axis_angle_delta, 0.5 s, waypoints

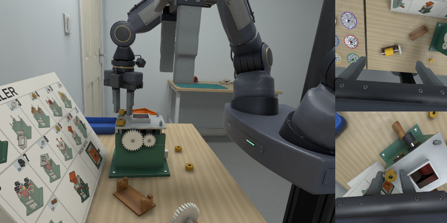R 518 -112 159, 0 -1 -100, -84 54 0, 36. L 438 269 325, 0 0 -100, 0 -100 0, 110. Base. Camera 490 553 345, -16 -95 -27, -99 15 6

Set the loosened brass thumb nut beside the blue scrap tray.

right position: 0.1 0.0 -0.1; rotation: 0.00 0.01 1.00 19.1; gripper: 0.9
left position: 0.0 0.0 0.0
